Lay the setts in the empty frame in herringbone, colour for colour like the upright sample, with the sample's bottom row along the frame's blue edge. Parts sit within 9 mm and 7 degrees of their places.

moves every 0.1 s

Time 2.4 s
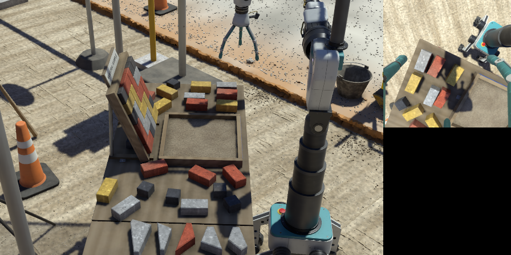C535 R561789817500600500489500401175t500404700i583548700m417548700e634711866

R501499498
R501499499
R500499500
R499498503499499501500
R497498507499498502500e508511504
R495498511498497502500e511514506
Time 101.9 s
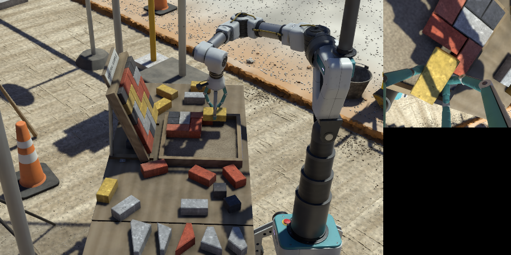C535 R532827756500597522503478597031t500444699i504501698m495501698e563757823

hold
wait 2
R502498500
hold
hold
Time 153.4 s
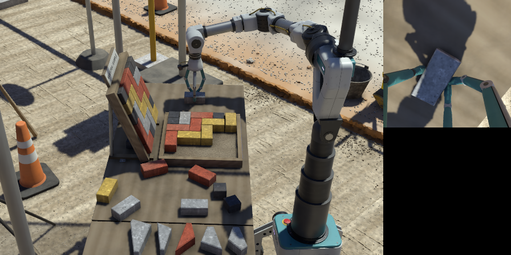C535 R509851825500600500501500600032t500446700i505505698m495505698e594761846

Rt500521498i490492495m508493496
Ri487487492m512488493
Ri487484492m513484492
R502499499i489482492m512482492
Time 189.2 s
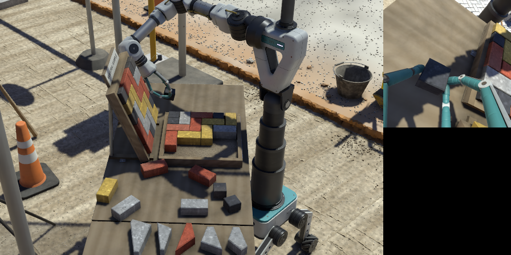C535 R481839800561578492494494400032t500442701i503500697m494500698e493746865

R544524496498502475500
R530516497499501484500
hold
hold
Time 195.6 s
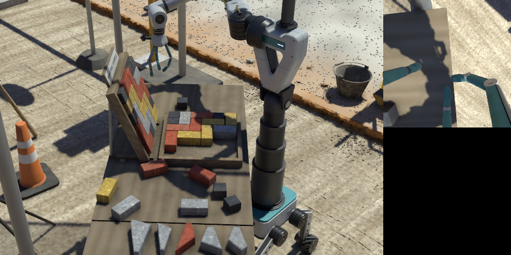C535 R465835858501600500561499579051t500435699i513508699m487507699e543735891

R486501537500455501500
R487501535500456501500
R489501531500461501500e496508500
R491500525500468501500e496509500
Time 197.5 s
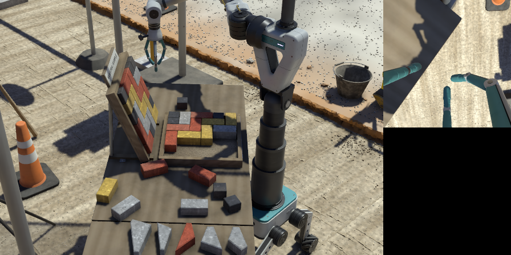C535 R458836876500600500492500600051t500435699i513508699m487507699e543737891

B509520496
B514532495
B519542493
B523550492
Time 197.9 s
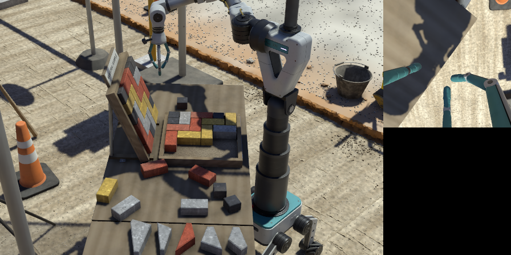C535 R465837864500600500494500600051t500435699i513508699m487507699e550737881

B526556490
B527561490
B529563489
B529563489
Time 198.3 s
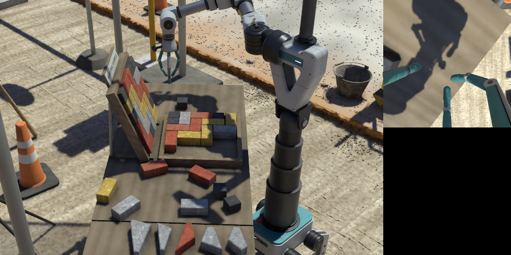C535 R479836842500600500496500600051t500435699i513508699m487507699e563737857

B529561489
B527559490
B525554491
B521547492
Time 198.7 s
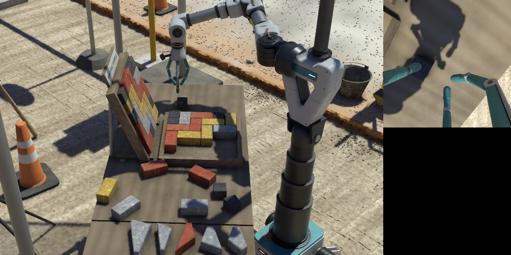C535 R490836821500600501499499600051t500435699i513508699m487507699e575737833

B517538494
B513529495
B508518497
hold
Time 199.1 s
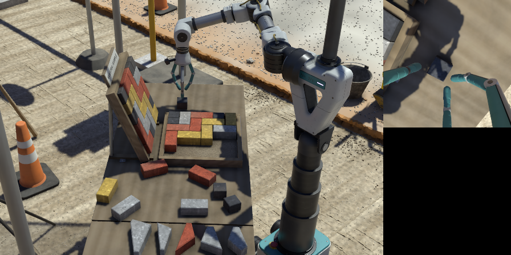C535 R495836811500600501501499600051t500435699i513508699m487507699e580738820

hold
hold
hold
hold
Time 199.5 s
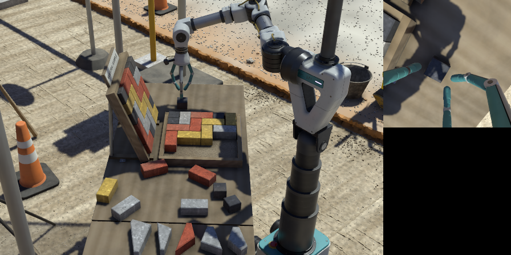C535 R494837813500600500501500600051t500435699i513508699m487507699e580738820

hold
hold
hold
hold
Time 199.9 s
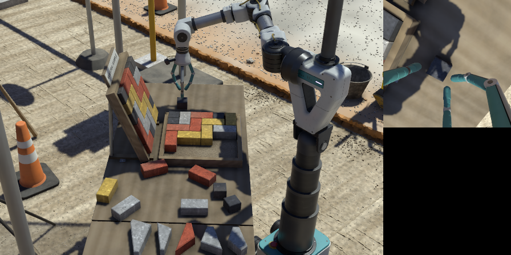C535 R495836812500600500500500600051t500435699i513508699m487507699e581737820

hold
R500501499
R500510500
R499522502
R499531502
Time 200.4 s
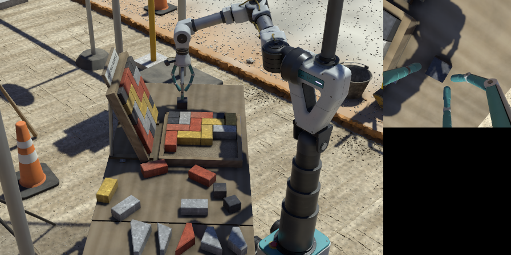C535 R495839812500600500501500600051t500435699i513508699m487507699e580738820

R499533502
R500528500e489513499
R500521500e493514500
R501512499e495512500
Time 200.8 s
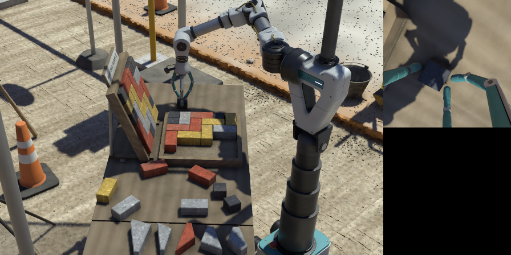C535 R494849813500600500501500600051t500435699i513508699m487507699e577742820

Re496507500
R501502498
hold
hold
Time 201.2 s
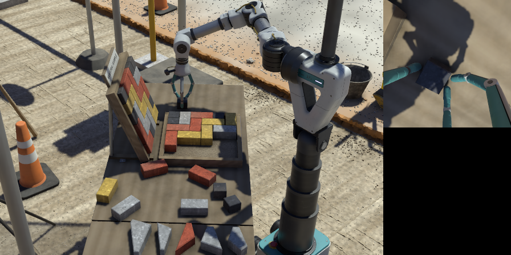C535 R494851813500600500501500600051t500435699i513508699m487507699e577743820

hold
hold
Rt500516501i487493497m513493497
Rt500520500
Rt500519500i490494497
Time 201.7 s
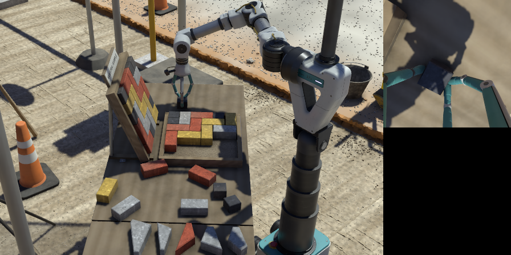C535 R494851813500600500500500600033t500445700i505504698m495504698e577743820

Rt500521499i492494497m508494497
Rt500521498i488490494m512490494
Ri486486492m513486492
Ri488483492m512483492
Ri489481492m511481492
Ri490480492m510480492
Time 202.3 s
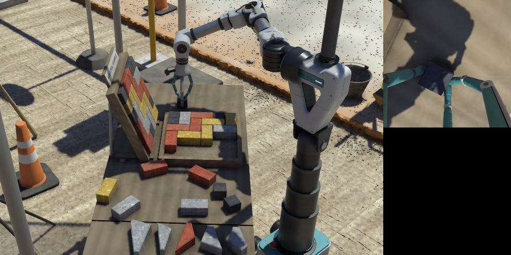C535 R494851813500600500501500600031t500447700i505504698m495504698e577743820

hold
hold
hold
R500487498
R500474498
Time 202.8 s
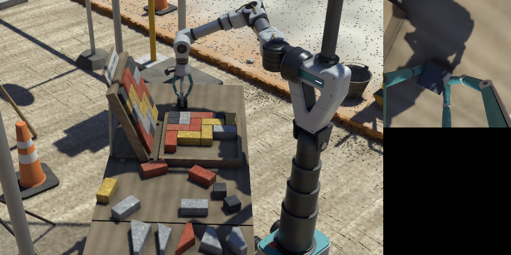C535 R494851813500600500501500600031t500444699i505502698m495502697e577742820

R500456496500499500500
R500445489500496500500e507487500
R497448470500489501500e501488499
R494460449500480501500e491493498
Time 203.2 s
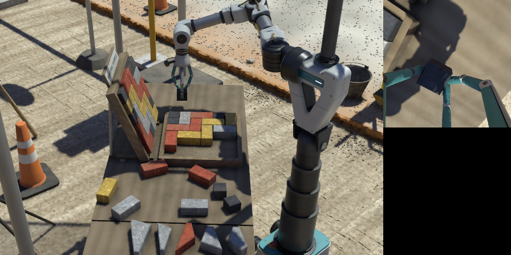C535 R494836810500600500497500600031t500444699i505501698m495501697e580738820

R491476432500473501500e480496497
R489488424500470501500e471502496
R489494421500469501500
R490497420500468501500
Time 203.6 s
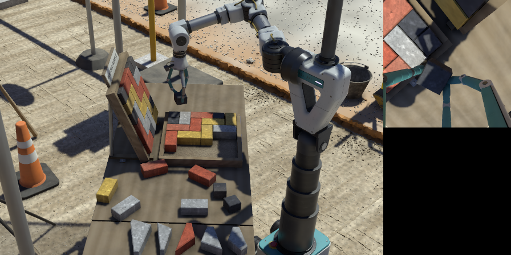C535 R491830791498600501470499595031t500444699i505501698m495501697e573736819

R489497420500468501500
R490498419500468501500e451509487
R490497420500468502500e448511483
R490497420500468502500e445513479
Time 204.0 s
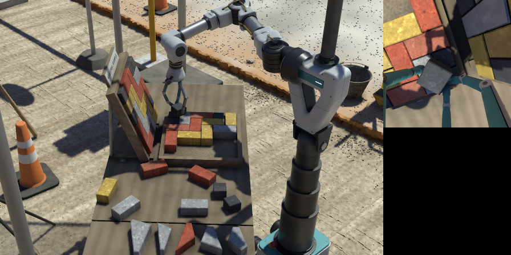C535 R487830762497600500435497576031t500444699i505501698m495501697e558738815

R490497420501469502500e444513476
R490497420501469502500
R491498420501469502500
R491497421501468501500
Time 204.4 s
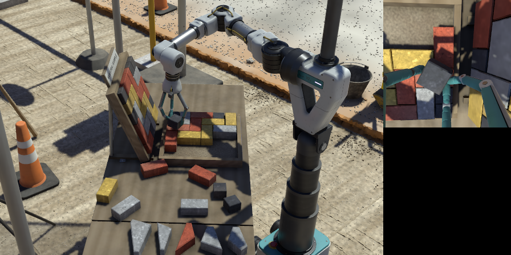C535 R483830736494600500412495548031t500444699i505501698m495501697e539742806

R491497422501469501500
R491497424502470501500
R492498433501473502500
R495498445501478502500
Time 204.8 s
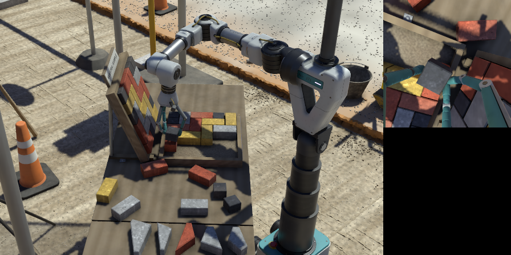C535 R479829711493600500401493516031t500444699i505501698m495501697e521747792

R498498465500486501500
R500497483500493501500
hold
hold
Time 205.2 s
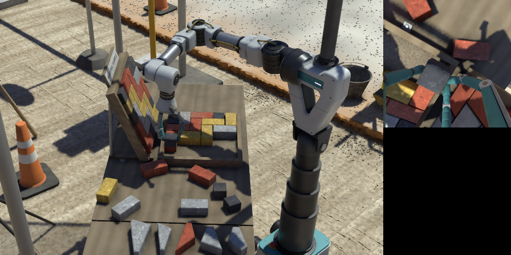C535 R478829703492600500400492503031t500444699i505501698m495501697e515749785

R502498500500500500500
hold
R502500500
R504503500501500500500
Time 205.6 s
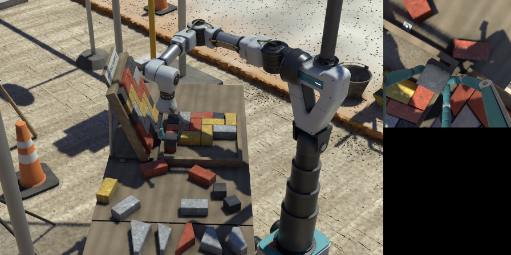C535 R478829703492600500400492503031t500444699i505501698m495501697e515749785

R504510500501500501500
R504517500e499499499
R502521500
R501521502
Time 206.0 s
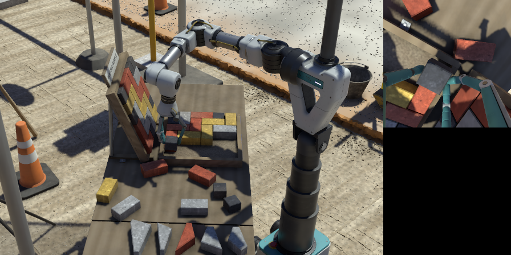C535 R479834703491600501400491503031t500444699i505501698m495501697e515749785

R500521503
R499520503
R497518501
R498515500
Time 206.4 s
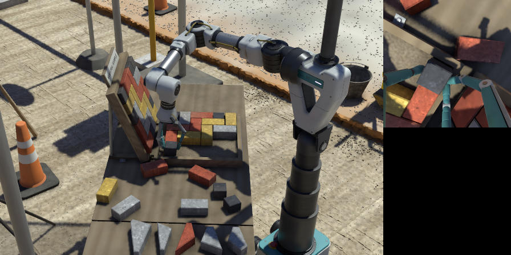C535 R478842704491600501400491503031t500444699i505501698m495501697e515750784

R499511500
R500507500
R501503500
R502501499
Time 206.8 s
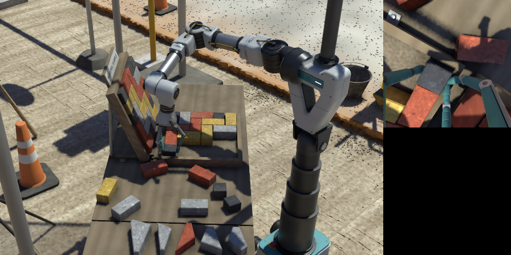C535 R477845704491600501400491503031t500444699i505501698m495501697e514751784

hold
hold
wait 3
R502498500
R503498501
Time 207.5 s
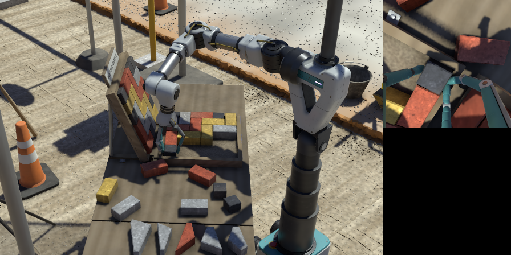C535 R477846704491600501400491503031t500444699i505501698m495501697e514751784

hold
hold
R502498500
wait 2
Rt500484499i509505499m491505499
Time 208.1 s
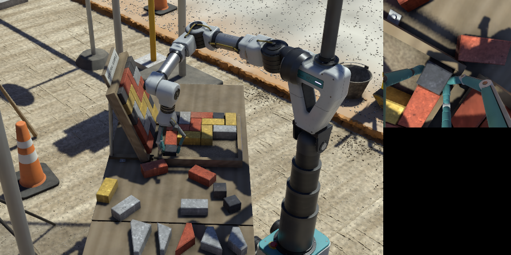C535 R478846704491600501400491503031t500444699i505501697m495501697e514751784

Rt500480498i507504498m493504498
Rt500479498i507505498m493505498
Rt500496500i506505501m494505501
Rt500508501i503503503m497503503
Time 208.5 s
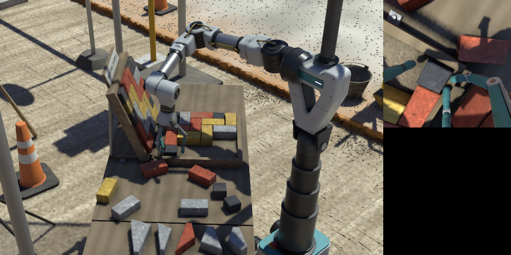C535 R478846704491600501400491503057t500423698i513506695m487506695e514751784

Rt500511501i500501503m500501503
Rt500507501i499500502m502500502
hold
Rm500500501
Ri499500501
Ri499500502
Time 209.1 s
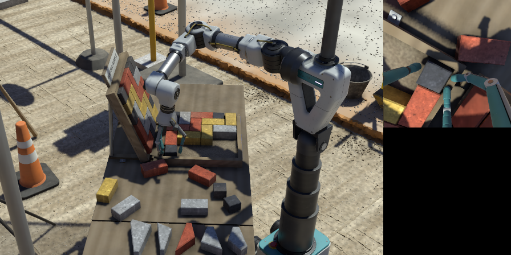C535 R478845704491600501400491503051t500435699i514507699m487508699e514751784

Ri499501502
hold
hold
R497499501i500502499
R493498501i501502498
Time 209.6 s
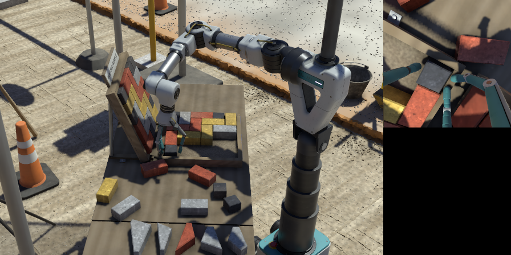C535 R477845704491600501400491503051t500435699i512508700m486508699e514751784

R492497500i502502498
R494493499i501500500
R497482498500502500500t500502500i500499501
R498471497500505500500t500504500
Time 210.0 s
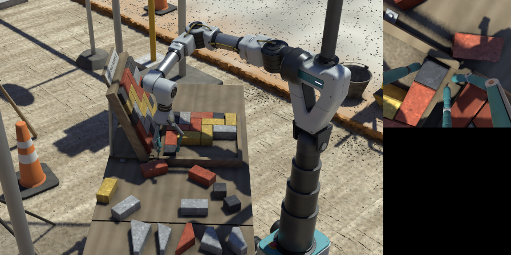C535 R475843704491600501400491504052t500434699i514509699m486508699e514751783

R496470489499516500500t500505500
R492476481498527500500t500505500i500499500
R490488474497537499500t500499500
R487494470497541499500t500497500
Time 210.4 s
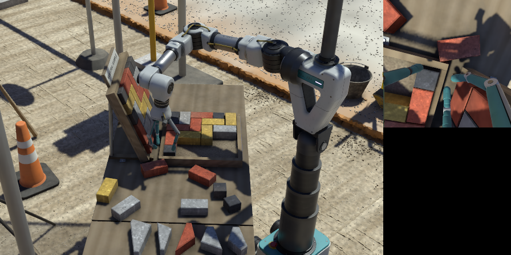C535 R472836698492600501406492533050t500437699i514508699m486508699e511750780

R487498470496543500500e483505473
R486499471497543500500e484503474
R486499471497543500500t500499500
R485500472497543500500
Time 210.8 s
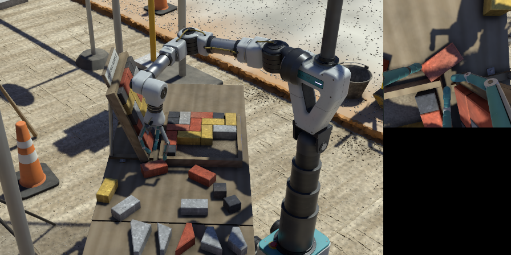C535 R467836688494600501432495573051t500435699i514508699m486508699e506752771

R485500472497543500500
R484501472497544500500
R484500472497544500500
R483500473497544499500
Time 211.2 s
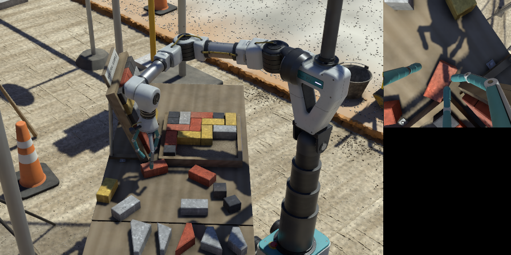C535 R461836679495600501475498597051t500435699i514508699m486508699e501754761

R482499473497543500500
R482499474498543500500
R482499474498543500500e491501470
R482499474498543500500e491501468
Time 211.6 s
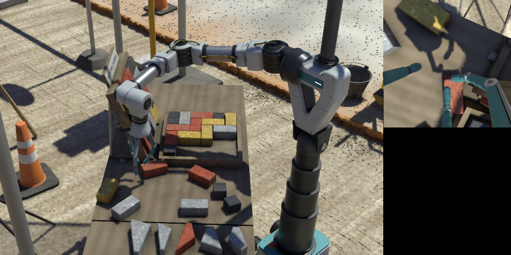C535 R455837671496600501523500597051t500435699i514508699m486508699e498756751

R481498474498543500500
R480498475498543500500
R480498475498544500500
R479498475498544499500
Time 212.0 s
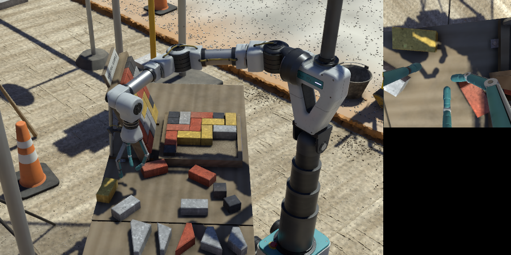C535 R449837663497600500562501579051t500435699i514508699m486508699e495756740

R480499476499543499500
R479499476499543499500
R479499476500543500500
R479498477499543500500
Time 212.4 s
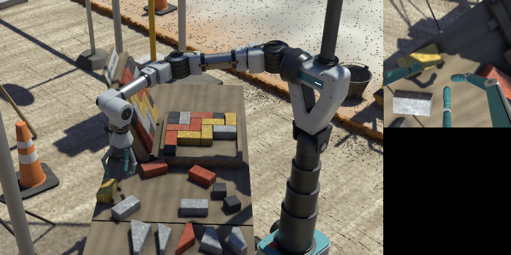C535 R441837654499600500594500535051t500435699i514508699m486508699e494757728

R479498477500543500500
R479498479499541500500
R482499481500537500500
R485499485500530500500
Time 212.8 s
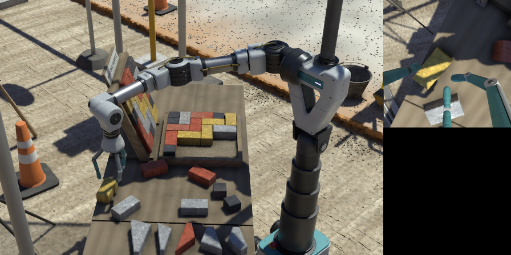C535 R434837648500600500600500490051t500435699i514508699m486508699e495757715

R491499490500520500500
hold
hold
hold
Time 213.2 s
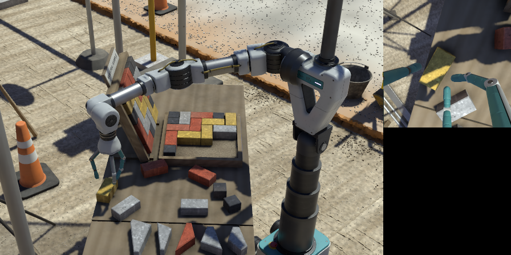C535 R432837646501600500597499477051t500435699i514508699m486508699e495757709

hold
R502509500500499501500
R501520500
R501529500
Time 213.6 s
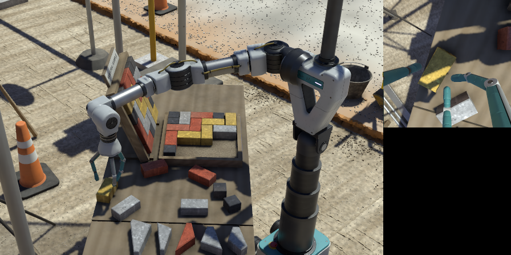C535 R432841646500600500598500478051t500435699i514508699m486508699e496758709

R501531500500500501500
R502526500
R502520501
R502512501
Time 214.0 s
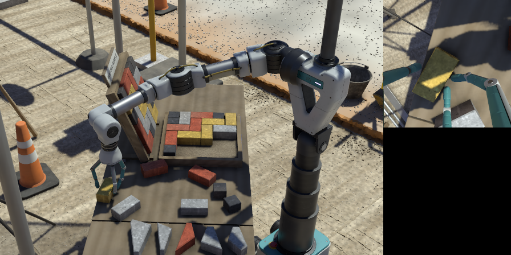C535 R431850646500600500598500478051t500435699i514508699m486508699e497762707

R502505500
hold
hold
hold
Rt500521500i487492497m513493497
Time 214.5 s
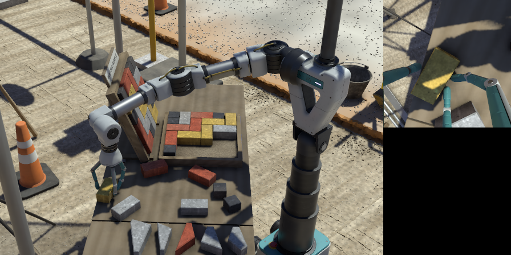C535 R431851646499600500598501478051t500435699i514508699m486508699e497763707

hold
Rt500519499
Rt500521499i490493496m509493497
Rt500520498i486489493m513489494
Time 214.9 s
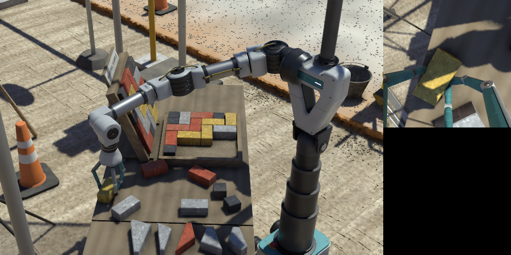C535 R431851646499600500598501478032t500448700i505506699m495506698e497763707

Ri486486492m513486492
Ri487484492m512483492
Ri488482492m511482492
Ri489481492m511481492
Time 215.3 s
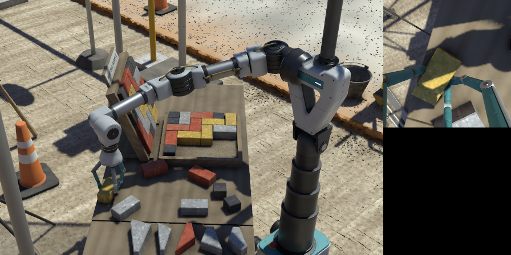C535 R432851645499600500598501478031t500446700i505504698m495503698e497763707

hold
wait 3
R502497501
hold
hold
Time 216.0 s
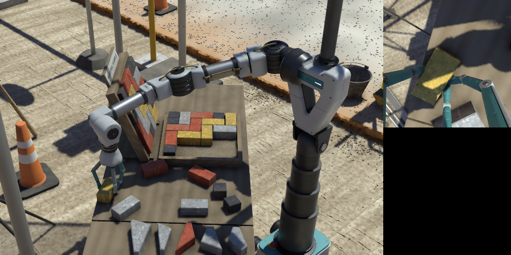C535 R431851646499600500598501478031t500445699i505502698m495502698e497763707

hold
R502485501
R502472501500499500500
R505453503500495501500
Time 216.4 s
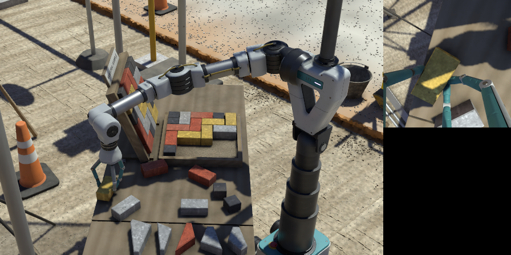C535 R431847646500600500598500478031t500444699i505502698m496502698e496762708

R509441507500489501500
R518447515500478502500
R525461523501467502500
R530479528502459503500
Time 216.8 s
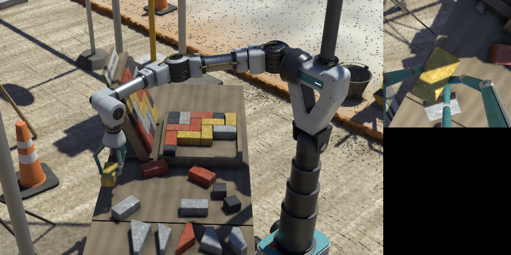C535 R436832651498600500600502504031t500444699i505502698m495502698e494755719

R532489530502455503500
R533494530502454503500
R533495530502454503500
R533495530503454502500
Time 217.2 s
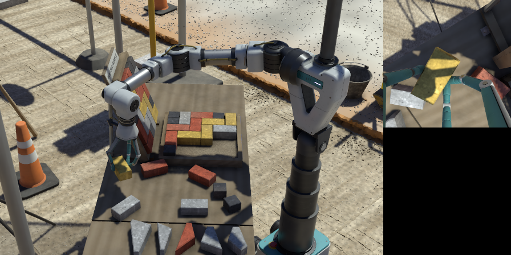C535 R446830661494600500585505553031t500444699i505502698m495502698e495754736

R532495530503455502500
R532495529504455502500
R532495529504455503500
R533494529504454503500
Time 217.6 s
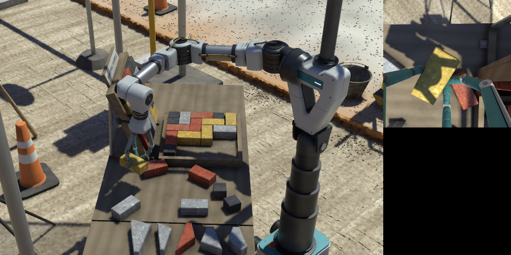C535 R454830669491600501553504584031t500444699i505502698m495502698e497753750

R533494530505454503500
R532494530505455502500e514492538
R532494530506455502500
R532494530506455502500
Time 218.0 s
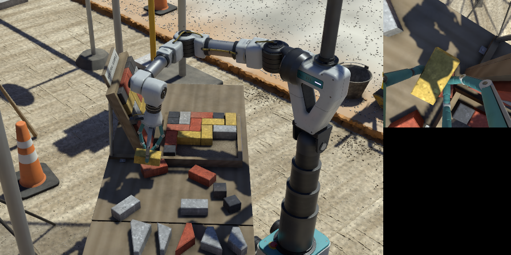C535 R465829680487599501498499600031t500444699i505502698m495501698e502751763

R533494530506455502500
R533494530506455502500
R533494530507455502500
R532494529507455502500
